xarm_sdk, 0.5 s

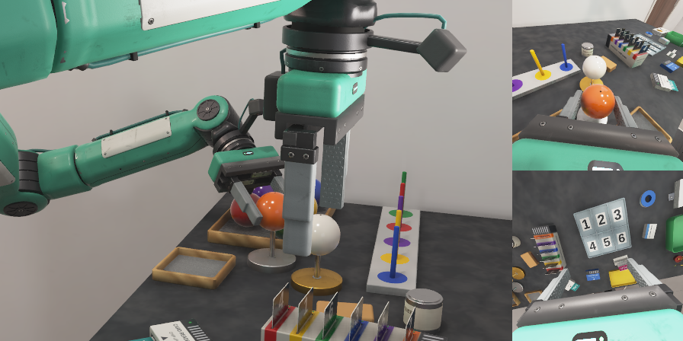R 662 7 269, 0 0 -100, 0 -100 0, 110. L 486 510 86, 66 -56 -50, -64 -77 0, 59. Camera 794 -594 480, -28 92 -28, 95 30 4
right.set_servo_cartesian([662.1, 7.1, 268.6, 179.9, 0.1, 0.0])
right.set_gripper_position(850)
left.set_servo_cartesian([486.1, 510.4, 85.8, -180.0, -60.0, -40.0])
left.set_gripper_position(453)

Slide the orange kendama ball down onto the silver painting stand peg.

right.set_servo_cartesian([662.0, 7.1, 268.6, 180.0, 0.1, 0.0])
left.set_servo_cartesian([485.8, 510.3, 74.4, -179.9, -60.0, -40.0])
left.set_gripper_position(378)
